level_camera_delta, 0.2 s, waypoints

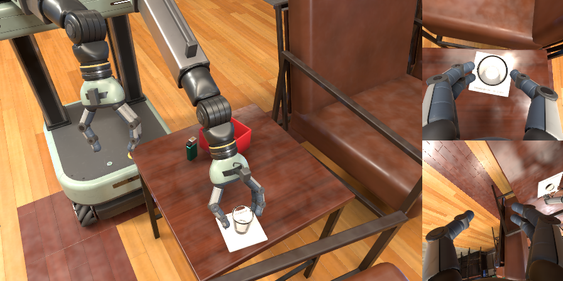R -216 499 509, 11 92 -37, 99 -14 -5, 66, tips 0 -42 145, 12 41 146, -12 41 147. L 64 634 415, 25 84 -48, -89 0 -46, 61, tips 0 40 146, 12 -39 147, -12 -39 147. Camera 1188, 0 69 72, 100 0 0

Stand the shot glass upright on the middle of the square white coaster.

R500500500500500500501t500500500i500500500m500500500 L498485503500500500518t500509500i500491500m500491500
